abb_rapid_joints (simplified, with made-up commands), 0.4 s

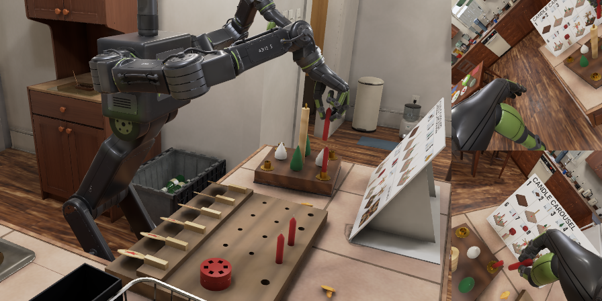R joints 98 23 -79 76 73 -76 34, 611 -62 230, -1 -3 -100, 94 34 -2, 5, tips 15 35 124, 24 53 125, 7 57 125, -11 43 56, -22 42 51. L joints 120 83 -71 125 96 -101 42, 340 341 321, 0 0 -100, -100 0 0, 96, tips 15 12 123, 21 -106 124, 4 -106 125, -13 -107 122, -28 -104 102. Torso joints 458. Base. Camera 813 -1186 563, -37 85 -37, 91 41 3
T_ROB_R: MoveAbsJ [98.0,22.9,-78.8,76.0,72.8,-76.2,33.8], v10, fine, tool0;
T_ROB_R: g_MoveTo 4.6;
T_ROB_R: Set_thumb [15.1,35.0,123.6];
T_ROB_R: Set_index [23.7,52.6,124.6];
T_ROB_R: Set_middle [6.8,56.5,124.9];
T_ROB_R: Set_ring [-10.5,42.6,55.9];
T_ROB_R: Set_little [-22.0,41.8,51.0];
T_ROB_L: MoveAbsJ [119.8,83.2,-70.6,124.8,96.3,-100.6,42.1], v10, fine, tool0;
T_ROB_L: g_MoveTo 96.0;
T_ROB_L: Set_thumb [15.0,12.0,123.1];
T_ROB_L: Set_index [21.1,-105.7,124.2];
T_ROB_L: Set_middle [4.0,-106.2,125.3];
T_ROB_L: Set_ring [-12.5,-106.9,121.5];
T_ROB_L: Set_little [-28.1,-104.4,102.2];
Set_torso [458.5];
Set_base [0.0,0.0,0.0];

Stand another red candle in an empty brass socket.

T_ROB_R: MoveAbsJ [98.5,7.8,-80.9,66.9,69.5,-76.2,40.0], v300, fine, tool0;
T_ROB_R: g_MoveTo 0.0;
T_ROB_R: Set_thumb [16.0,47.0,119.5];
T_ROB_R: Set_index [22.5,46.6,122.2];
T_ROB_R: Set_middle [6.1,48.6,121.0];
T_ROB_R: Set_ring [-10.8,42.8,55.6];
T_ROB_R: Set_little [-21.3,40.9,51.7];
T_ROB_L: MoveAbsJ [119.7,83.3,-70.7,125.1,96.3,-100.5,42.2], v10, fine, tool0;
Set_torso [459.5];
